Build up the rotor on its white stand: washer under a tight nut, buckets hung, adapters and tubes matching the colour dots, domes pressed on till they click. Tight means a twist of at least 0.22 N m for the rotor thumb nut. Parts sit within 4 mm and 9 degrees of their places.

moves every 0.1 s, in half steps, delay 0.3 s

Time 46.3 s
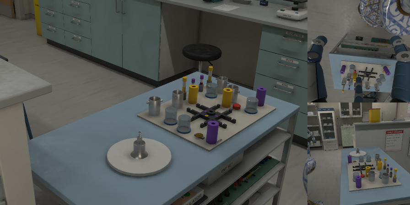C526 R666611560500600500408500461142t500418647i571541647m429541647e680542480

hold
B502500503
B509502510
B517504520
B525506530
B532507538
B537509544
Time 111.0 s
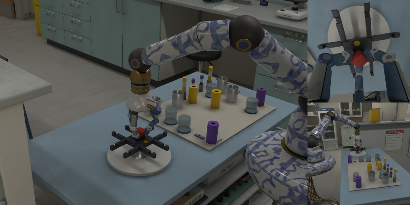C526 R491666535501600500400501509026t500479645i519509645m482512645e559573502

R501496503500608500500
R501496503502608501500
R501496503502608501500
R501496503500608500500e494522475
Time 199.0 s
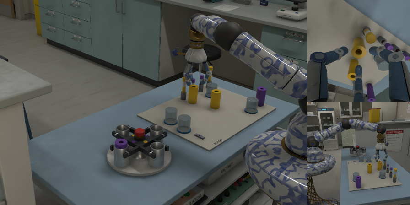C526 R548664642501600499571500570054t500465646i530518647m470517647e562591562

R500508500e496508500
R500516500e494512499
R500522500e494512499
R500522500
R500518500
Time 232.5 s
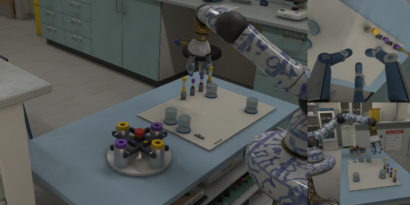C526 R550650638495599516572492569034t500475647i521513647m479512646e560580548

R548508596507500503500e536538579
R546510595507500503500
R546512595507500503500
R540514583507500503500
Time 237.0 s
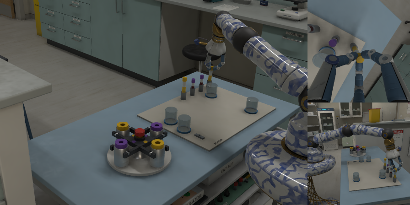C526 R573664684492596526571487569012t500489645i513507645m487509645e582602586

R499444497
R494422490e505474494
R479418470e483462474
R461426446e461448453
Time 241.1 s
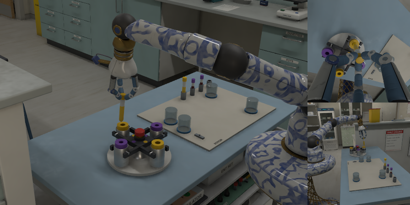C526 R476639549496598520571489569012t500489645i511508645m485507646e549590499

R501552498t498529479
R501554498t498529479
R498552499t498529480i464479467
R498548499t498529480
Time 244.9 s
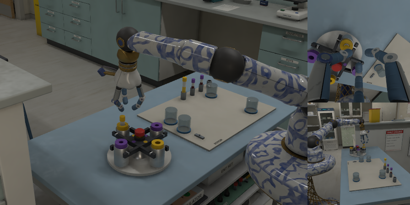C526 R483651561498599516571490570033t500475646i521512646m479512646e549591500

R557496591496500500500e500488547
R557498591
R555500590498500499500
R555502590498500499500
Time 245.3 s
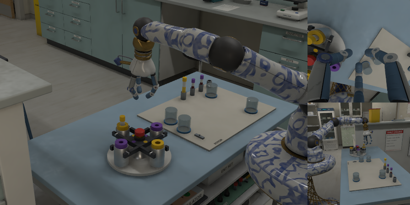C526 R495650580498599513571492570033t500475646i521512646m479512646e549587509

R556502593497500501500
R557502591496500500500e503504568
R557502591e505510569
R557506591497500501500e510510573
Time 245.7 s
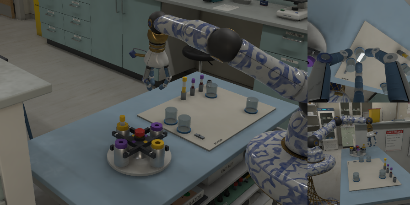C526 R508650600498599511571494571033t500475646i521512646m479512646e550585522

R557506591497500501500
R557506591497500501500
R555508590497500501500
R555510590497500501500
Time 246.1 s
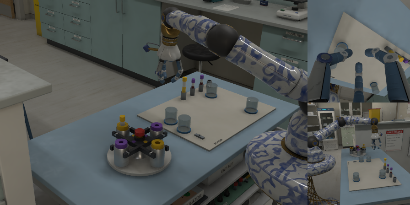C526 R520651620498600508571496571033t500475646i521512646m479512646e552587539

R556512588497500501500
R549512579497500501500
R540512565
R528510544
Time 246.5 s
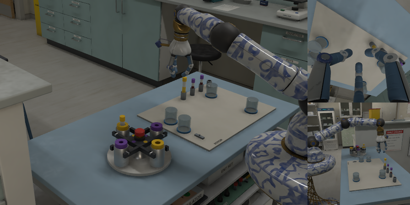C526 R533653639498600505571498571033t500475646i521512646m479512646e559591558

R517508526
R506504512500500500500
Re498510504
hold
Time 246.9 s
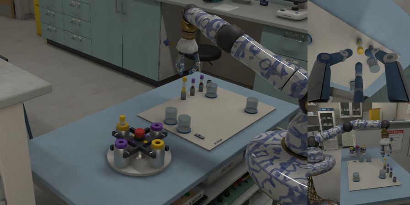C526 R539655650497600504571499571033t500475646i521512646m479512646e565596569

hold
R500508500
R498518499
R498528499
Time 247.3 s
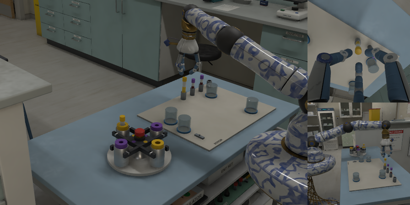C526 R539656650498600504571499571033t500475646i521512646m479512646e565597570

R498534499
R500528500
R500516500
hold
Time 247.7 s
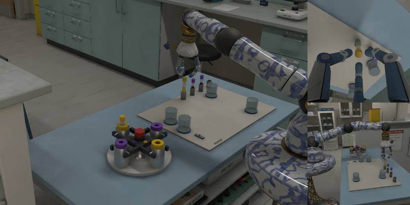C526 R539662650498600504571499571033t500475646i521512646m479512646e564599569

hold
Rt500502500i498499500m501499500
Rt500504500i496498500m503498500
R500500500500502500500
Rt500504500i496498500m503498500
Rt500504500i496498500m503498500
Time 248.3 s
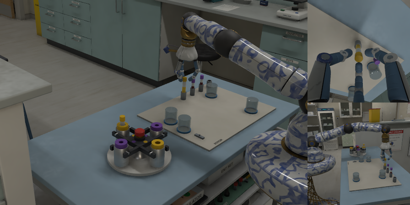C526 R539664650498600504571499571031t500476646i521511646m480512646e563600569

Rt500504500i496498500m503498500
Rt500504500i496498500m504498500
Rt500504500i496498500m504498500
Rt500504500i496498500m504498500
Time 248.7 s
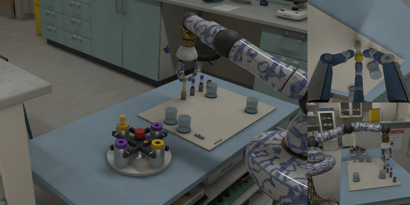C526 R539664650498600504571499570022t500482646i516509647m483510646e563600569

Rt500505497i492495495m508495496
Rt500518489i476486482m524486483
Rt500529479i464479466m536479467
Rt500532477i462479463m538478463
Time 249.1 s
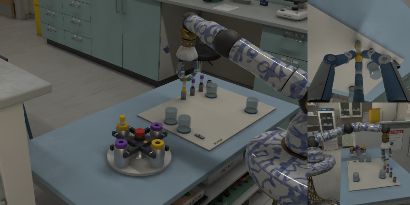C526 R539664650498600504571499570016t500485647i513508647m486508647e563600569

Rt500531478
Rm537478464
Rt500530479
hold
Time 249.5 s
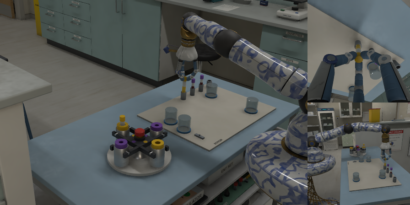C526 R539664650498600504571499570012t500487645i512506645m487508645e563600569

R500496500
R500486500
R500472500
R501456498
R501446494
R494448475
R487458452
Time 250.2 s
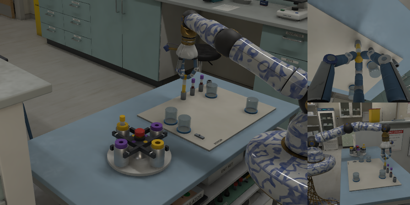C526 R539659650498600504571499570012t500487645i512506645m487508645e565597569

R482466425e464458421
R477472407e461458404
R475476399
R475480398
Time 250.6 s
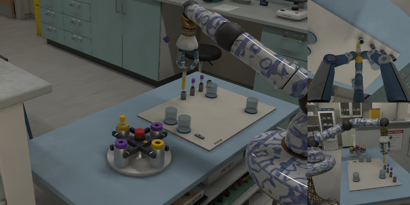C526 R537649643497600504571499570012t500487645i512506645m487508645e561589559

R475482398
R474484397e491472407
R474486397e496478410
R474488397e502480412
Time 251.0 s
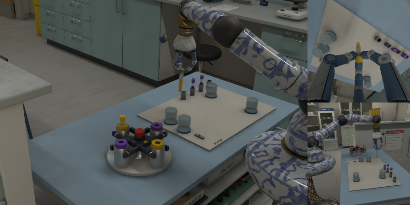C526 R531644621497600505571499570012t500487645i512506645m487508645e556579537

R474488397e506482417
R474490397e512484419
R474490397e514488423
R474490397i462480465e515490425
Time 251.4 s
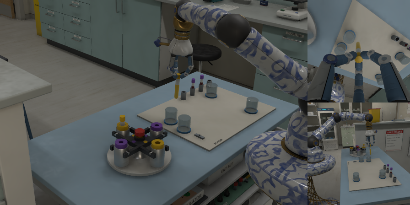C526 R525642599497600505571499570012t500487645i512506645m487508645e556574517

R474492397e518492429
R474494397497500496500e521496432
R474494397e523500438
R475494399e525502439
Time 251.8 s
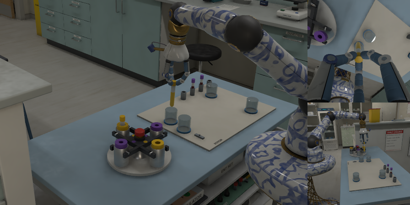C526 R519639576498600504571499570012t500487645i511506645m487508645e561572499

R475494398e526504441
R475496398e525504443
R475498399e524506449
R475500399e522510453
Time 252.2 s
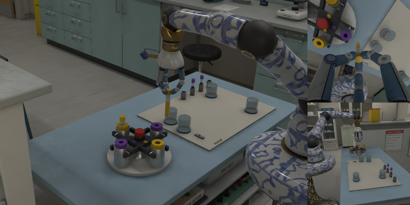C526 R513638553499600504571498570012t500487645i511506645m487508645e566572485

R478500410e519512460
R481500427
R488504450
R492506470
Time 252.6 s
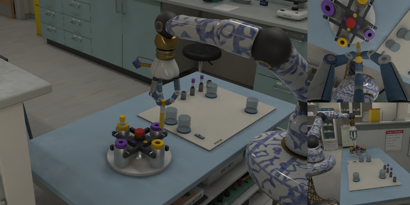C526 R508638531499600504571498570012t500487645i511506645m487508645e571574474

R495504487
Ri462481464m537477463
hold
hold
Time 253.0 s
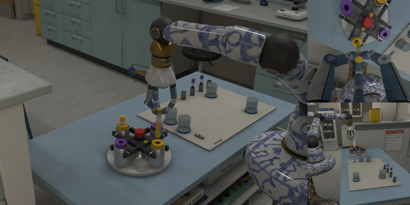C526 R505639521499600504571498570012t500487645i511506645m487508645e572575471

R502506501498500499500
R504516502
R502532501498500499500
R500546500
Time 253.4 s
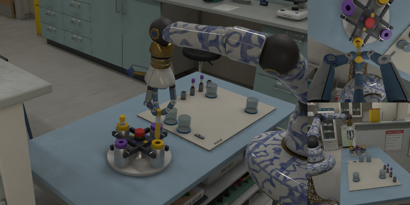C526 R505639521499600503571498570012t500487645i511507645m487507645e572575471

R500554500
R500554500e490524489
R502552501e490524489
R500548500e491520491
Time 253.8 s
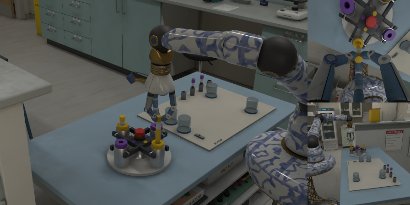C526 R505647521500600502571499570012t500487645i511507645m487507645e570578471

R500534500
R500520500
R502508501
hold
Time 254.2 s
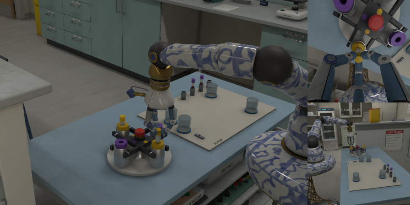C526 R505658521500600502571499570012t500487645i511507645m487507645e568583469

hold
hold
Rt500516491i478489486m522487485
R500500500t500501500i499500500m501500500
